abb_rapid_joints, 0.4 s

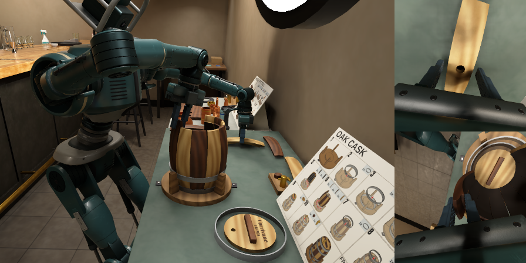R joints 113 19 -99 106 -62 96 -60, 348 -64 239, -16 -21 -96, 58 77 -27, 20. L joints 58 68 -68 92 78 -82 40, 449 415 39, 0 0 -100, -30 95 0, 66. Torso joints 380. Base. Camera 705 -790 531, -35 87 -36, 92 38 4
T_ROB_R: MoveAbsJ [112.9,19.4,-99.5,105.5,-61.8,96.4,-60.0], vmax, fine, tool0;
T_ROB_R: g_MoveTo 19.9;
T_ROB_L: MoveAbsJ [57.9,68.0,-68.0,91.7,78.4,-82.2,39.5], vmax, fine, tool0;
T_ROB_L: g_MoveTo 65.5;
Set_torso [380.4];
Set_base [0.0,0.0,0.0];

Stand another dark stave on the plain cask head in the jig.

T_ROB_R: MoveAbsJ [111.9,19.3,-101.9,106.2,-63.7,93.5,-60.2], vmax, fine, tool0;
T_ROB_R: g_MoveTo 35.9;
T_ROB_L: MoveAbsJ [56.3,66.9,-68.8,90.4,76.9,-80.3,39.6], vmax, fine, tool0;
T_ROB_L: g_MoveTo 25.5;
Set_torso [378.9];
Set_base [-0.1,-0.1,0.0];
